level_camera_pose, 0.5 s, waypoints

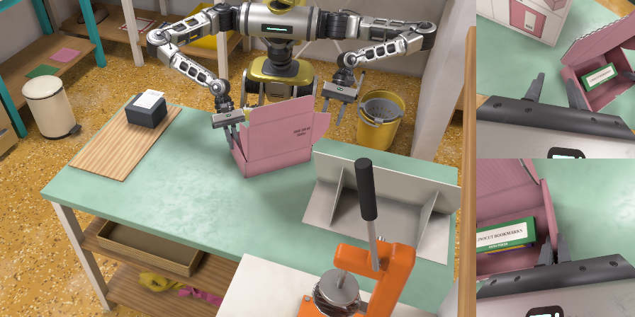R -39 1007 1123, 22 76 -61, -94 0 -33, 9. L 293 924 1151, -29 75 -60, -95 -14 28, 43. Base. Camera 1062, -2 69 72, 100 2 0
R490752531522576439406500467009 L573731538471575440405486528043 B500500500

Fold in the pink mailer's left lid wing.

R490753531522576439406501467000 L582729530439559447428488568048
